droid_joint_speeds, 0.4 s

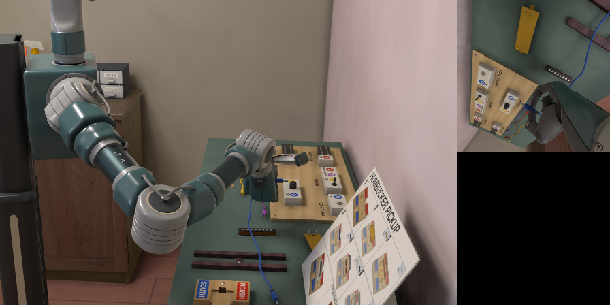R joints 44 58 -49 114 -97 60 -21, 528 -87 117, 43 88 -20, -8 -19 -98, 0, tips 20 35 106, 23 54 108, 6 45 63, -10 43 56, -22 42 51. Torso joints 642. Base. Camera 98 -1476 713, 21 92 -34, 98 -22 2

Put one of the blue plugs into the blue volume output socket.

[-0.05, -0.12, 0.06, -0.05, 0.12, -0.09, 0.62, 1.00, 0.000, 0.000, 0.000, 0.000, 0.000, 0.000, 0.000, 0.000, 0.000, 0.000, 0.000, 0.000, 0.000, 0.000, 0.000, 0.000, 0.000, 0.000, 0.000]
